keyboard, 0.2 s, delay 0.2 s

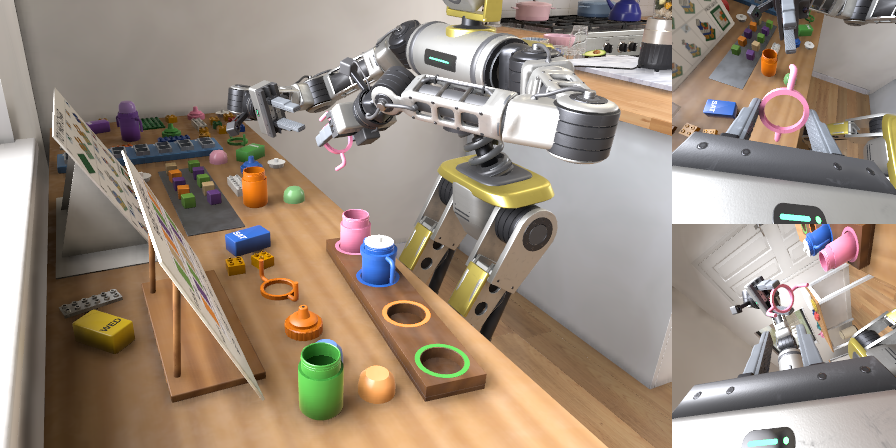R -82 314 1223, 66 1 -75, 20 96 18, 34. L 6 319 1096, -43 57 70, 86 1 52, 63. Base. Camera 543, 0 42 91, 100 -1 0

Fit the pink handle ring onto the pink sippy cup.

L> d8 f17 s14 k11 e3 l5 x10
